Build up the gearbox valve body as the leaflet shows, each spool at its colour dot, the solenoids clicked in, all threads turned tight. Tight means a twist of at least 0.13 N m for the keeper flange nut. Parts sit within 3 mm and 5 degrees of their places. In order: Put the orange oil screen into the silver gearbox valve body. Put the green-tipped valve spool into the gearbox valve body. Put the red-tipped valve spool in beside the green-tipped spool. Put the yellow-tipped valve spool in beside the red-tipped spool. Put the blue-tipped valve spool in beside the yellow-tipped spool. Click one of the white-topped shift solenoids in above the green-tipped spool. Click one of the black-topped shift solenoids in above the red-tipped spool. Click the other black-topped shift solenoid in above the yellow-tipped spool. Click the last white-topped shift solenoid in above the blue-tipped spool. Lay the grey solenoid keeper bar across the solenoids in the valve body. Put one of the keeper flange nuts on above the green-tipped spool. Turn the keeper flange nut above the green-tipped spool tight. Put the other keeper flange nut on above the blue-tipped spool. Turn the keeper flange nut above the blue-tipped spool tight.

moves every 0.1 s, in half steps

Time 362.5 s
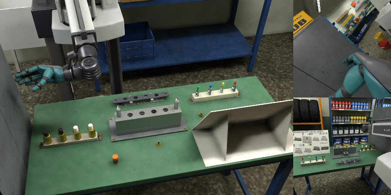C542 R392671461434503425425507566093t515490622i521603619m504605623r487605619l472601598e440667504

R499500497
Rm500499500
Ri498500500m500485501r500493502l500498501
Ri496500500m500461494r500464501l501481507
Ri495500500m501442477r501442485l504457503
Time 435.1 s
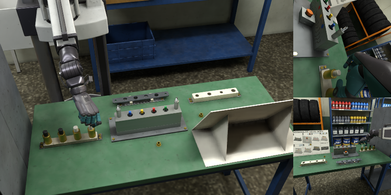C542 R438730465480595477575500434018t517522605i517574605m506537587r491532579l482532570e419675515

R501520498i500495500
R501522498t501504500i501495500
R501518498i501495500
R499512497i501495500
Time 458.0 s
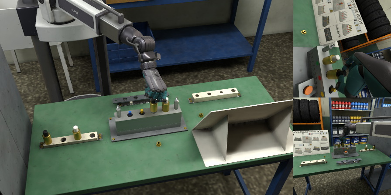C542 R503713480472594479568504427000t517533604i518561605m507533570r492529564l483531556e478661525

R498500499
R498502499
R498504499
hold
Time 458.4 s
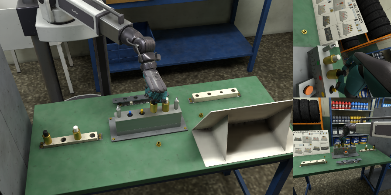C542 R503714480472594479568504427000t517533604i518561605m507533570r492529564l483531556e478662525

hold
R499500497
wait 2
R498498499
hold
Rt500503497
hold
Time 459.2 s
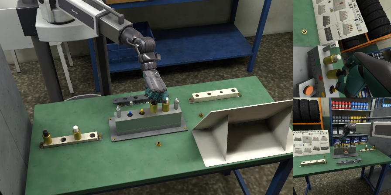C542 R503714480472594479568504427000t517533604i518561605m507533570r492529564l483531556e478662525

hold
hold
R498504499
R498508499
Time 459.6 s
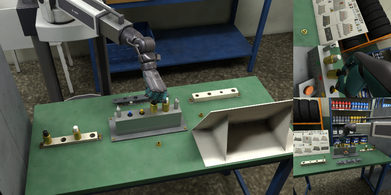C542 R503714480472594479568504427000t517533604i518561605m507533570r492529564l483531556e478662525

R499510497
R499510497
R498512499
R498516499
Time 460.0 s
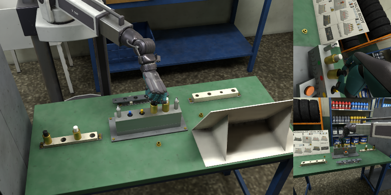C542 R503715480472594479568504427000t517533604i518561604m507533570r492529564l483531556e478663525

R498518499
R497518496
R497520496
R498522499
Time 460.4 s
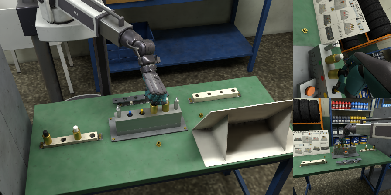C542 R503717480473594479568503427000t516534603i519561603m507533570r492529564l483531556e478665525

R499500497
hold
hold
hold
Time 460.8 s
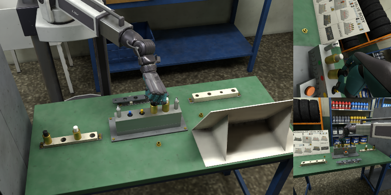C542 R503716480472594479568504427000t517533604i518561604m507533570r492529564l483531556e478664525

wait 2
R498496499
R498492499
R498492499
hold
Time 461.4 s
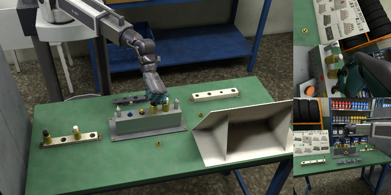C542 R503716480472594479568504427000t517533605i518561605m507533570r492529564l483531556e478663525

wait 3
Rt500502499i501496498r500500499
Rt499500500i500501500r500501500l501500500
Rt500499500r499500500l499500500
R498496499r500500499l499500500
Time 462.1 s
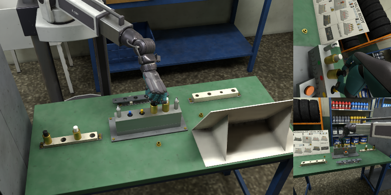C542 R503715480472594479568504427000t517532605i518563606m507533570r492529564l483531556e478663525

Rt500499499i500501500r500500499l500500501
Rt500498500l501500500
Rt500494500i499505500m500500501r500500501l501500501
Rt500493500i499507500m500501508r500499505l500501504
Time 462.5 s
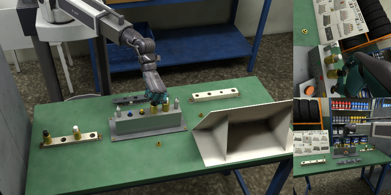C542 R503715480472594479568504427006t517528605i518566606m507533570r493529565l483531556e478663525

R499498497t500498500i500502500m500502509r499499506l500500508
R499494497t500498499i500503499m500502509r499501509l499500510
R498486499t499496500i499505499m500502508l499500505
R498474499m499502507r500502505
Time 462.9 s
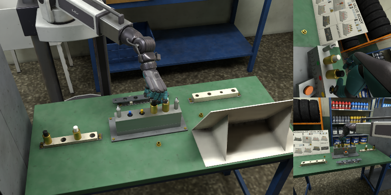C542 R503713480472594479568504427014t517524604i517572605m507535582r492530574l482531565e478662525

R484464492m500501503r500501503l500501502
R458462481m500501503r500501503l500501505
R428472465
R400492453
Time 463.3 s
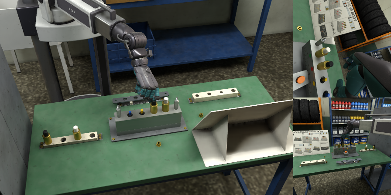C542 R492706475473594480568504427018t517522605i517574605m507536586r492531578l482532569e470656523

R388508447499502497500m500500501
R384514447l500500501
R381516447
R381516452500502500500
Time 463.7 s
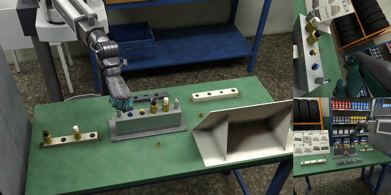C542 R467709463474594480568503427018t517522605i517574605m507536586r492531578l482532570e449658514

R377516459501502498500
R375518467499502497500
R373518475
R373516484500502500500
